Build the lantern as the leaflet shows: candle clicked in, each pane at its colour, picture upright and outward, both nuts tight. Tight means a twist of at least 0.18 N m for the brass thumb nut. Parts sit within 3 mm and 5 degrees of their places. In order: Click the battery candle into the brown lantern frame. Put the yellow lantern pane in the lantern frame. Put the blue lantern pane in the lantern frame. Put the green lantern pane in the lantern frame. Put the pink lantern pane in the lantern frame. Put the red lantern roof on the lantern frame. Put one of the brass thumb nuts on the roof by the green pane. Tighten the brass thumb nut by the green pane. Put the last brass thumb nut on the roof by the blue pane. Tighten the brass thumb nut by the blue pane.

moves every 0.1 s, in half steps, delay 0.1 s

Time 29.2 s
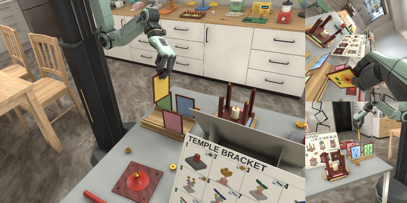C537 R499632468472591471573500431000t520545648i530564650m509564649r486552568e430616549

R551462495501462499500
R554462495500462500500
R558462494501464499500
R562462492501464499500
R563462491501464499500
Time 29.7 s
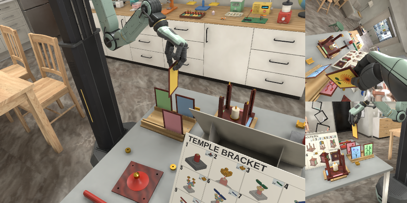C537 R516620466486592463594500465000t520545648i530564650m509564649r486552568e441614540

R565462489501464499500
R569464488503464497500
R572464485503464497500
R572464485503464497500
R574466485503464497500
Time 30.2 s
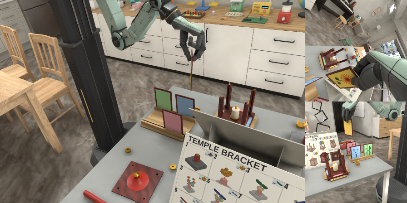C537 R536610462500592461600499499000t520545648i530563650m509564649r486552568e456608526

R574468485503464497500
R572470485503462497500
R569472482501462496500
R566474482504464496500
R562478484504464496500
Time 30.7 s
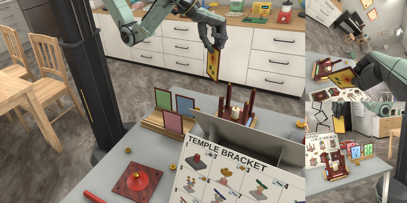C537 R555603458514593465595498531000t520545648i530563650m509564649r486552568e470596511

R557482485503464497500
R550486487503464497500
R545488487503464497500
R535492489501464499500
R526496489499464499500
